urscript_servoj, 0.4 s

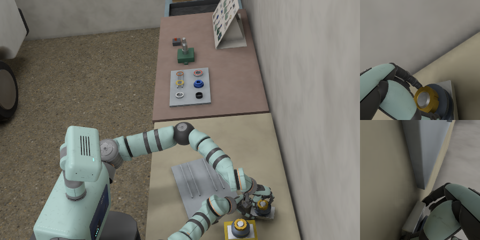R joints 96 4 -84 51 43 -36 9, 650 198 10, 79 -7 -60, 9 100 0, 34, tips 12 8 104, 13 70 105, 6 38 53. L joints 99 47 -84 73 88 -89 109, 683 194 59, 0 -1 -100, -87 -49 0, 32, tips 13 -9 105, 13 -70 106, 6 -37 61. Torso joints 196. Base. Camera 701 -789 1383, -21 72 -66, 98 18 -12
servoj([1.6750, 0.0708, -1.4730, 0.8981, 0.7554, -0.6229, 0.1621]) # right
rq_move(149) # right
set_thumb([0.012, 0.008, 0.104]) # right
set_index([0.013, 0.070, 0.105]) # right
set_middle([0.006, 0.038, 0.053]) # right
servoj([1.7211, 0.8259, -1.4680, 1.2793, 1.5391, -1.5488, 1.9032]) # left
rq_move(153) # left
set_thumb([0.013, -0.009, 0.105]) # left
set_index([0.013, -0.070, 0.106]) # left
set_middle([0.006, -0.037, 0.061]) # left
set_torso([0.196])
set_base([0.000, 0.000, 0.0000])

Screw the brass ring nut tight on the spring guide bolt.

servoj([1.6773, 0.0685, -1.4735, 0.8969, 0.7589, -0.6263, 0.1606]) # right
rq_move(195) # right
set_thumb([0.015, 0.038, 0.098]) # right
set_index([0.016, 0.040, 0.098]) # right
servoj([1.8023, 0.5568, -1.5625, 0.8651, 1.8691, -1.9893, 2.5223]) # left
rq_move(152) # left
set_index([0.013, -0.070, 0.105]) # left
set_middle([0.006, -0.036, 0.062]) # left
set_base([0.000, 0.000, 0.0002])
